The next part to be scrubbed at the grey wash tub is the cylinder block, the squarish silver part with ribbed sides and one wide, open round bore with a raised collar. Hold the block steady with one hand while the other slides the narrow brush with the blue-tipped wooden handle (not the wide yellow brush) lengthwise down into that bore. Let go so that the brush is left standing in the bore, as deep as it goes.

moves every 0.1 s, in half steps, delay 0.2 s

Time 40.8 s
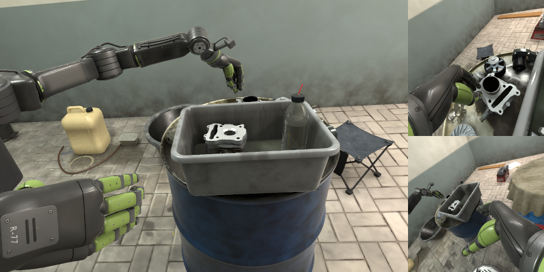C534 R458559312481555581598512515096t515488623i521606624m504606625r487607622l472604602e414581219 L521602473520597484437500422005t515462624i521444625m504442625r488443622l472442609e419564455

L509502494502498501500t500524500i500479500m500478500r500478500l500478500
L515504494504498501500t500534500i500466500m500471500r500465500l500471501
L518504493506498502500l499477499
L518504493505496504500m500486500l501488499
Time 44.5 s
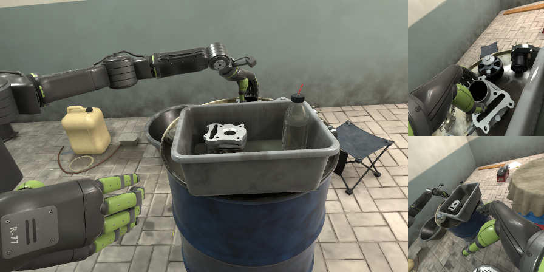C534 R458559312481555581598512515096t515488623i521606624m504606625r487607622l472604602e414581219 L532614471516598492441504419060t515493624i521416626m504421626r488422622l473418611e433568442

Li500504500r500505500
L497496498t500496500i500501500m500501500r500498500
Lt500484499i500507499m500504499
Lt501473496i500513498m500507498l500501500
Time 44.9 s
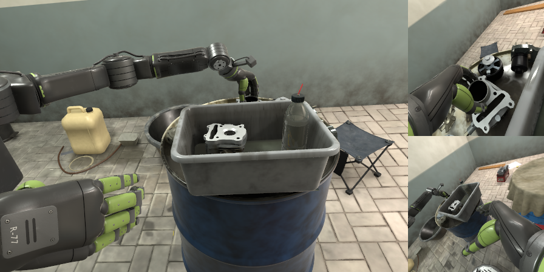C534 R458559312481555581598512515096t515488623i521606624m504606625r487607622l472604602e414581219 L532614471516598492441504419059t515493624i521419626m504419626r488428622l472410609e433568442

Lt502469495i500516497m500509498
Ll500501500
Lt502469494i499519497m501511498r500503500l500502501
hold
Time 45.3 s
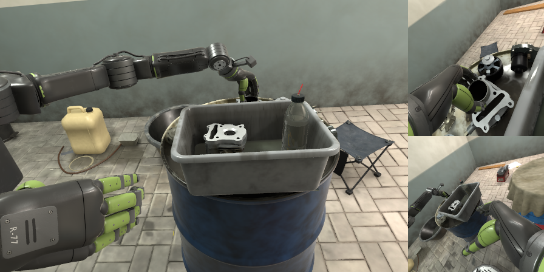C534 R458559312481555581598512515096t515488623i521606624m504606625r487607622l472604602e414581219 L532614470516598492441503419054t515489624i521420625m504420625r488424622l472411609e433568442

hold
Ll500499500
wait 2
L498492499
L498490499
L498486499
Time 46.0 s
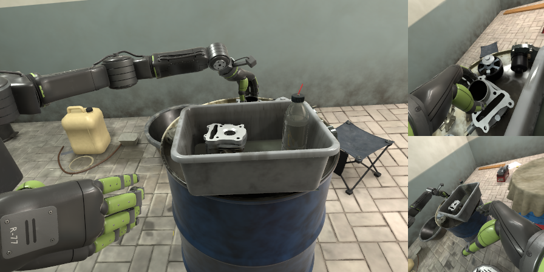C534 R458559312481555581598512515096t515488623i521606624m504606625r487607622l472604602e414581219 L532614470516598492441503419054t516489624i521420625m504421625r488427622l472412610e433568442

L497480498
L497476498
L495474496
L495474496500500500500
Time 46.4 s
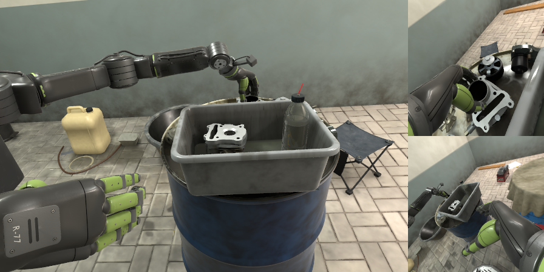C534 R459559312481555581598512515096t515488623i521606624m504606625r487607622l472604602e414581219 L532613471516598492441503419054t515489624i521420625m504421625r488427622l472412610e433567443

L495470496
hold
hold
hold
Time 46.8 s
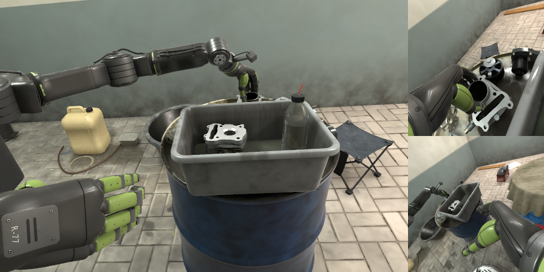C534 R458559312481555581598512515096t515488623i521606624m504606625r487607622l472604602e414581219 L533609471516598493441504419054t514489624i521420626m504421626r488427622l472412610e433566443

hold
hold
L494488495
L492488494
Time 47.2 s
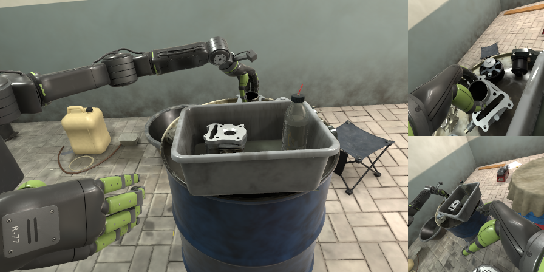C534 R459559312481555581598512515096t515488623i521606624m504606625r487607622l472604602e414581219 L533609471516598493441504419054t514489624i521420626m504421626r488427622l472412610e433566443

hold
L494488498499500502500
hold
hold
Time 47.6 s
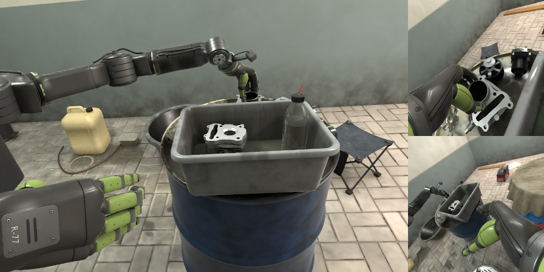C534 R458559312481555581598512515096t515488623i521606624m504606625r487607622l472604602e414581219 L532609470516598493441504419054t514489624i521420626m504421626r488427622l472412610e432566443

L490484497t504469494
L483476499
L476468505
L470464507
